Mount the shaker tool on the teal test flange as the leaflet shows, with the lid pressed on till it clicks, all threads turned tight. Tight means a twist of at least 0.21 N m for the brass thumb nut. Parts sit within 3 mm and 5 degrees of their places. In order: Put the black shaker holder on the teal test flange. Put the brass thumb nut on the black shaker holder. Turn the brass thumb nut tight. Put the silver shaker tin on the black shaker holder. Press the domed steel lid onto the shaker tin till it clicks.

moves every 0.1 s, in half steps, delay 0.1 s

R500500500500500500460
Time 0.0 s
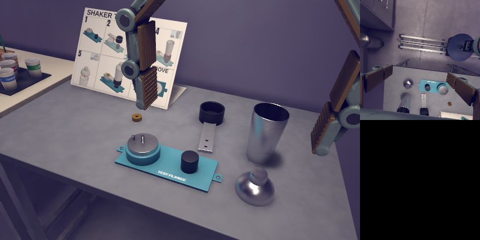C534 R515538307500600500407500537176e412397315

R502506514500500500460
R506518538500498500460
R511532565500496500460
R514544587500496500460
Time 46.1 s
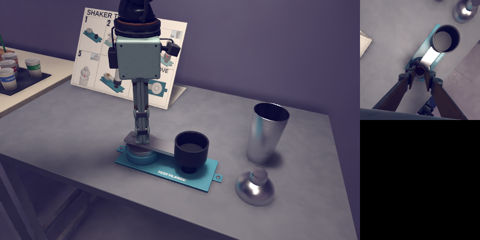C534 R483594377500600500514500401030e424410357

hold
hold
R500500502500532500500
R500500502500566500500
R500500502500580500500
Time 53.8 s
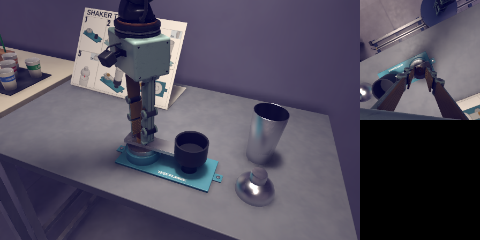C534 R483594377500600500442500581039e424410357

hold
hold
hold
hold
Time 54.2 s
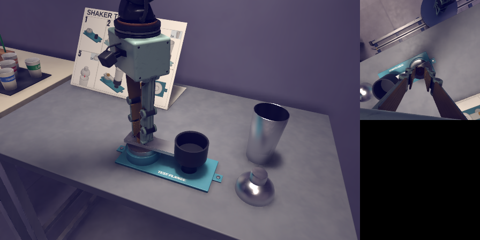C534 R483594377500600500442500581030e424410356

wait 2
R498500502500536500500
R498500502500570500500
R498500502500582500500
R500498502502582500500
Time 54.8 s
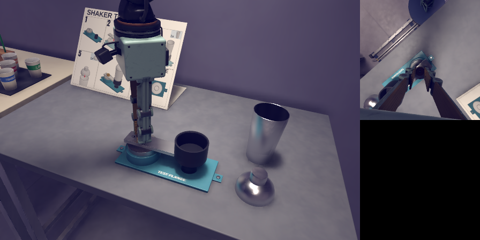C534 R483594377500600499472501596030e424410357

R500498502502582500500
R500498500502584500500
R498498502500584500500
R498498502500584500500
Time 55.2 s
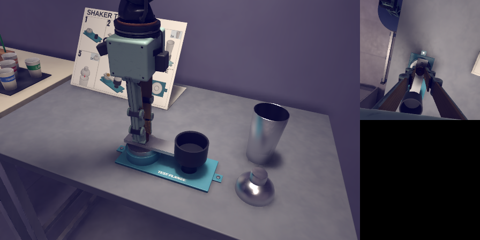C534 R483595377500600500533500594030e424410357

R498498502502582500500
R500498500502582502500
R500498500502582500500
R498498500500584500500
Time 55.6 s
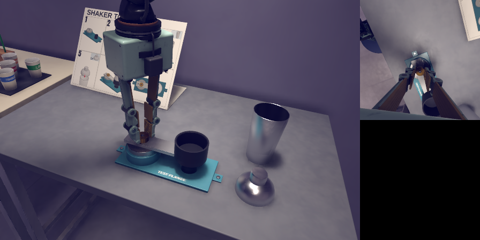C534 R483595377499600500582500558030e424410357

R498498500500582500500
R498498500502578500500
R498498500502572500500
R498498500500566500500
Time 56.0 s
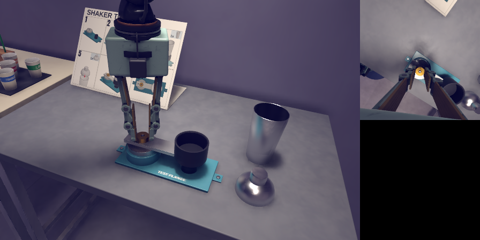C534 R483595377500600500600500502030e424410356

R498498500498562502500
R498500498500554500500
R498500500500532500500
hold
